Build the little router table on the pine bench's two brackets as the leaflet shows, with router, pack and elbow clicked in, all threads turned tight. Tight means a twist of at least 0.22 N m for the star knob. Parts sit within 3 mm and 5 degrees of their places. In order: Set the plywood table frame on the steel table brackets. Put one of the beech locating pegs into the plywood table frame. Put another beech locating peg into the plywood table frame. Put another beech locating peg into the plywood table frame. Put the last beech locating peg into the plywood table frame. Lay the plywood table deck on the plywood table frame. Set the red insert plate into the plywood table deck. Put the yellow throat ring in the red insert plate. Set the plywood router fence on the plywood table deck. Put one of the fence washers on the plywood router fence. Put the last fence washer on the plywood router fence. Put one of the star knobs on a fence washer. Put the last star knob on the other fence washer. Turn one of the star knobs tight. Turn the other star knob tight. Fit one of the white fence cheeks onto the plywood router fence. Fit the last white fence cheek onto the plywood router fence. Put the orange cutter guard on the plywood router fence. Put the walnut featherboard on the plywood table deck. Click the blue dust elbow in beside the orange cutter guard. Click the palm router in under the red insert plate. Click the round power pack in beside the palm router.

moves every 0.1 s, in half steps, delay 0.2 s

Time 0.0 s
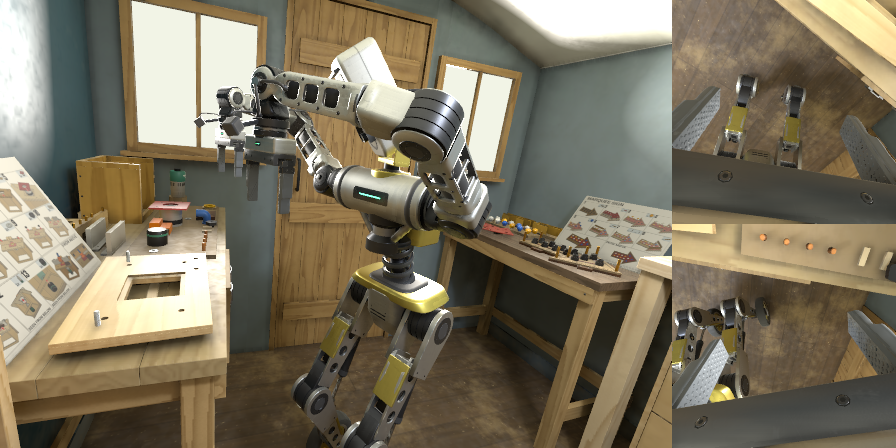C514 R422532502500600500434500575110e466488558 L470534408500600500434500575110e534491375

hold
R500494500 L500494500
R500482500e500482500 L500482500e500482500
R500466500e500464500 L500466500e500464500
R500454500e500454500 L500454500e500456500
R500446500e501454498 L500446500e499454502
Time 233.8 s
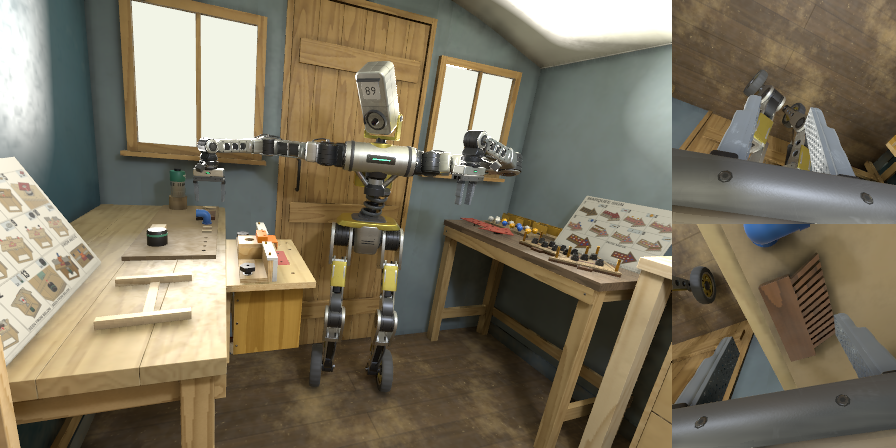C514 R376573580502600502403503476088e424513631 L616542531500600499415499448042e672505574

hold
hold
hold
hold
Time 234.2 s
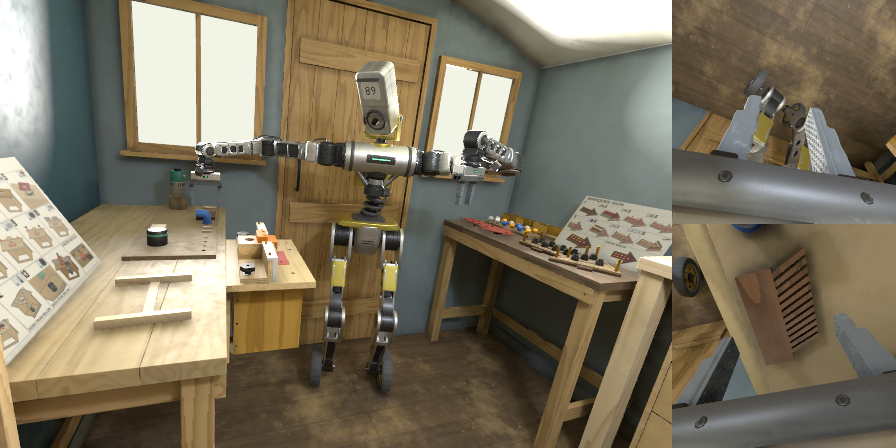C514 R374576581500600500405500469088e424513632 L616542531500600499415499448042e672505574

hold
hold
R502500501
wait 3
R501526498500498500500
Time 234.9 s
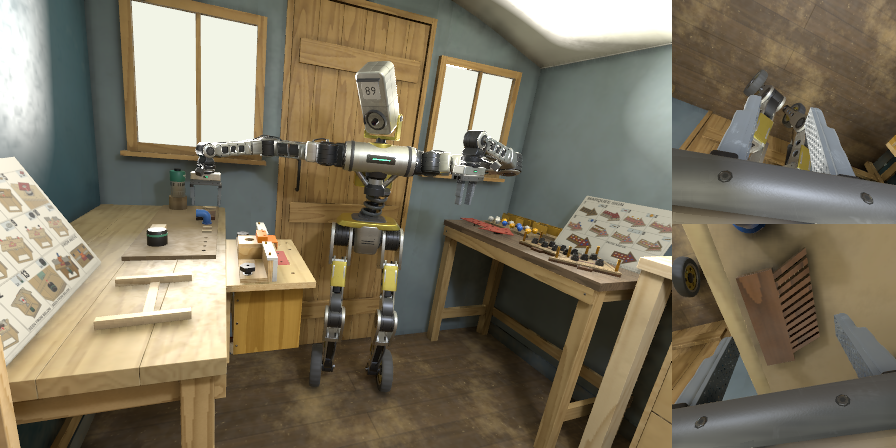C514 R374576581500600500405500469088e424513632 L616542531500600499415499448042e672505574

R503554497
R501560496
R500550500
R500528500
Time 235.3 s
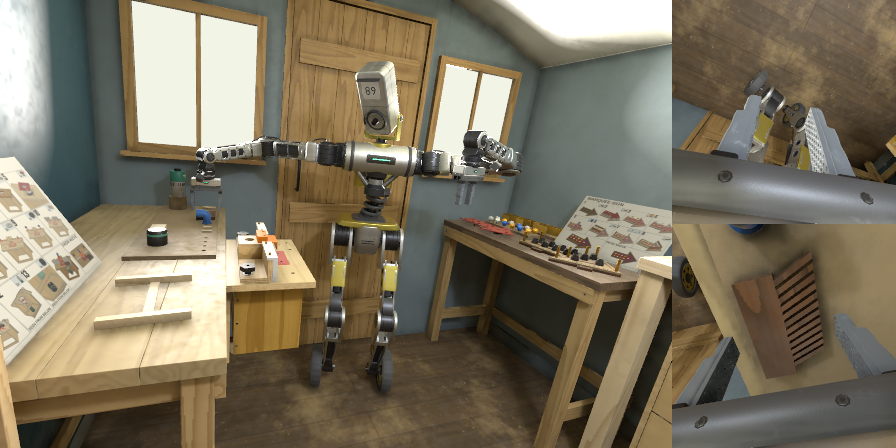C514 R374585580500600501405500468088e424515630 L616542531500600499415499448042e672505574

hold
hold
R500500500498500499460
R500500500500500500460
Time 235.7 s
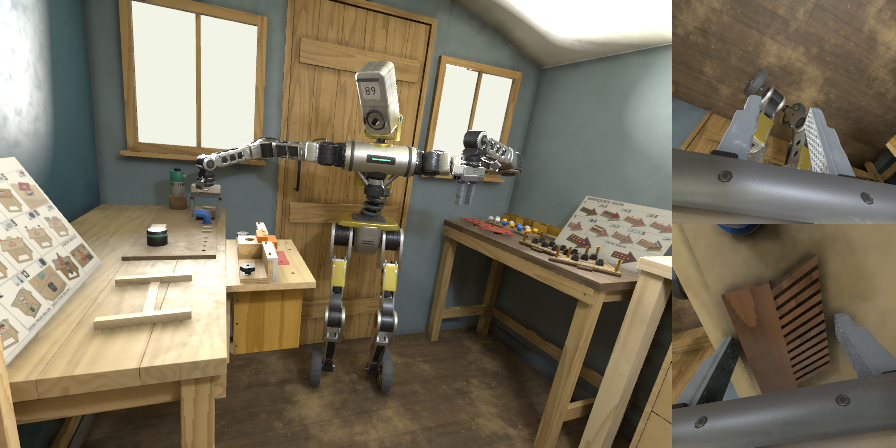C514 R374588580500600500405500468088e423515630 L616542531500600499415499448042e672505574

R500500500500500500460
R500500500500500500490
R500498500500500500490
R501484503500500500490e504504508
R503466503
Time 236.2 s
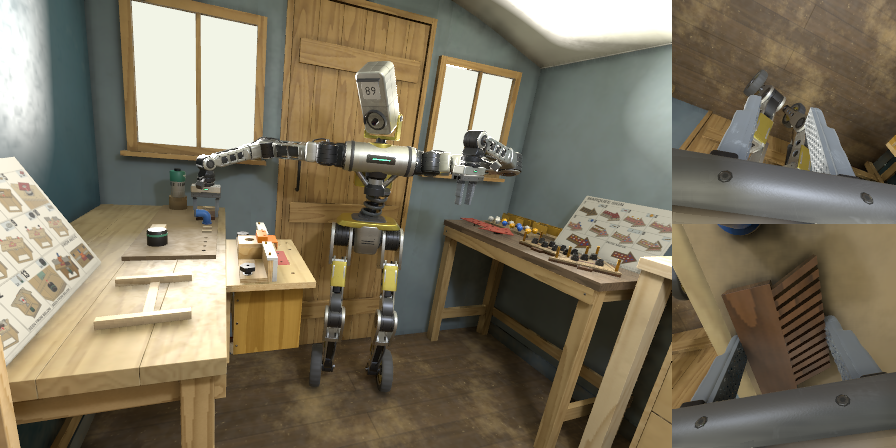C514 R374588580500600500405500468069e423515630 L616542531500600499415499448042e672505574

R511448504
R523438506
R549434493502500501500
R571440478
